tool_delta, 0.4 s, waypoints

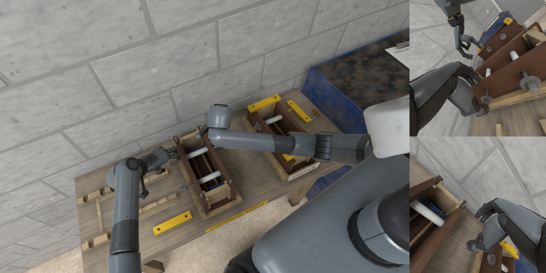R -24 744 551, 20 98 4, -39 4 92, 60, tips 17 9 123, 27 85 125, 6 85 125, -13 40 67. L -219 783 426, 15 93 34, -71 34 -62, 60, tips 17 -9 123, 27 -85 124, 6 -85 124, -13 -40 66. Base. Camera 931, -8 82 57, 100 10 0

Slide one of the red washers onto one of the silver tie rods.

R354484520501490500501t500500500i500500500m500500500r500500499 L494504503500520453501t500500500i500500500m500500500r500500500 B500500500
